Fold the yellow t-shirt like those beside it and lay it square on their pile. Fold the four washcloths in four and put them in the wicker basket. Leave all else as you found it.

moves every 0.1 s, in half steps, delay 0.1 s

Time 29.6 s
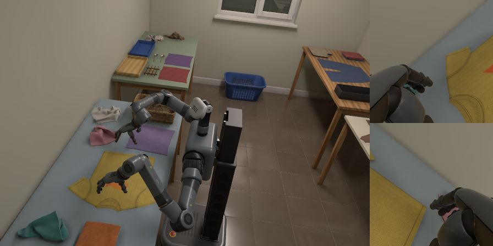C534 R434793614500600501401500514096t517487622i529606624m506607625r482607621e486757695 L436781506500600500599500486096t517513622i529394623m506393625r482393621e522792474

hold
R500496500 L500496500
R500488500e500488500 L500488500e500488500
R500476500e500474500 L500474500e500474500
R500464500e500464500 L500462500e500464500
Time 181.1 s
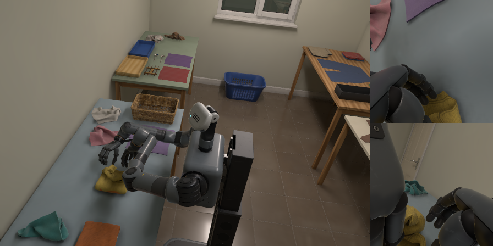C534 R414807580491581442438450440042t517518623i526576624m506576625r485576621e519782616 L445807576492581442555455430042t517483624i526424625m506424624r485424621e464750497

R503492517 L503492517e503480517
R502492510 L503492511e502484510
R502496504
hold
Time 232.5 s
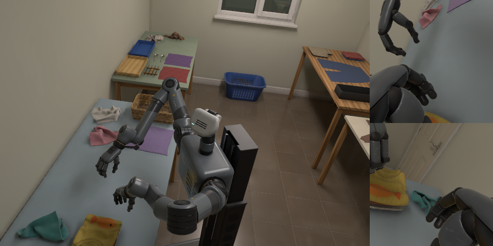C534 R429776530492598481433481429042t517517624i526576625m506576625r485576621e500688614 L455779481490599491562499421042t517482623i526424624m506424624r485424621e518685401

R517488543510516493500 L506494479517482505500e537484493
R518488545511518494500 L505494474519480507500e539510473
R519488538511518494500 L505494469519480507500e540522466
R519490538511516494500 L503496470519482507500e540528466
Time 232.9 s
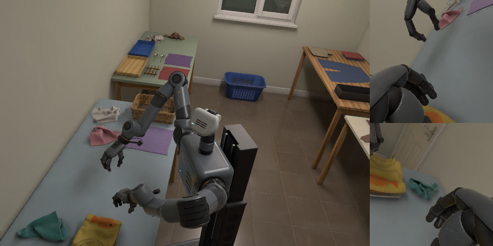C534 R433774539495599490424490436042t517517624i526576625m506576625r485576621e510677606 L456778476486599502572511431042t517482623i526424624m506424624r485424621e526685397

R518492536508514494500e533480482 L502496474516484507500e537530469
R517496535507512493500e527498501 L502498477514484505500e535528472
R512498534507510493500e523504508 L499498480511486505500e532526478
R511498529507510496500e520508508 L499500480510490504500e528524482
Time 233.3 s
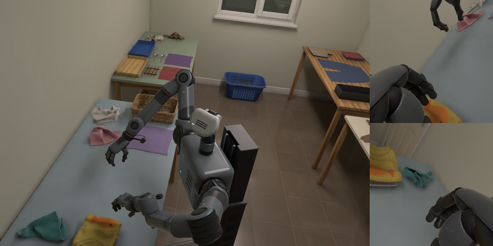C534 R437772547499600497417497444042t517517624i526576625m506576625r485576621e517675605 L457777471480597511579522443042t517482623i526424624m506424624r485424621e534691391

R506498517506508497500e513506507 L501500487507494501500
Re503502503
R500500500
hold
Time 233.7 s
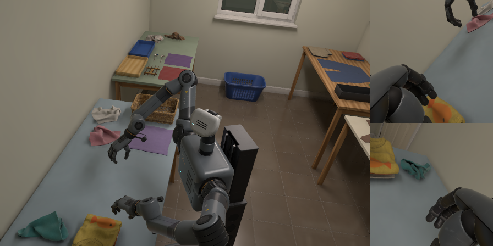C534 R438772550500600500415500447042t517517624i526576625m506576625r485576621e518676606 L457777469479597514581526447042t517482623i526424624m506424624r485424621e536693390

hold
hold
L491500489500496500500t500505500i500496500m500495500r500495500
L481500479499492499500t500511500i501490500m500489500r499490500
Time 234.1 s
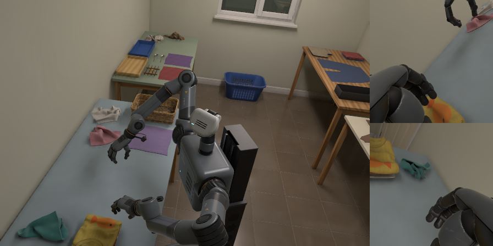C534 R438772550500600500415500447042t517517624i526576625m506576625r485576621e518676606 L457777469479597514581525447042t517482623i526424624m506424624r485423621e536693390

L475500474498490496500t500515500i501485500m500485500r499486500
L472502471497488494500t500517500i502483500m500483500r499484500
L469504468497486494500t500514500i502483500m500483500r498483500e489492506
L467504466497486494500t500515499i501486499m500485500r499485500e489494506
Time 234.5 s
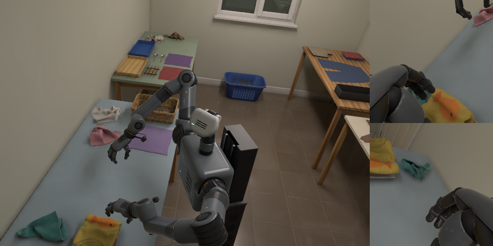C534 R438772550500600500415500447042t517517624i526576625m506576625r485576621e518676606 L451778463481598511586522453078t517500624i528405625m506405625r483406622e535691391

L464506463497484492500e483490509
L462506461497484492500t500506499r500496499e479486513
L461508466496482493500
L462512467496482493500m500499500
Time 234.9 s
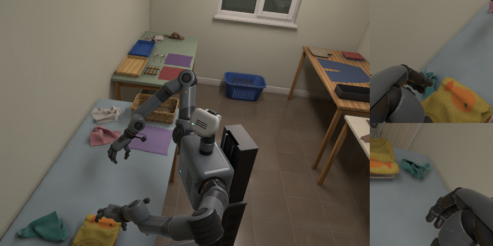C534 R438772550500600500415500447042t517517624i526576625m506576625r485576621e518676606 L444779455486599507592516463096t517513622i529394624m506394625r482394621e530688394

L462512470496482493500e471490516
L461514471496480493500e469498512
L464516474496480493500e466502512
L465518478497482492500e468504511
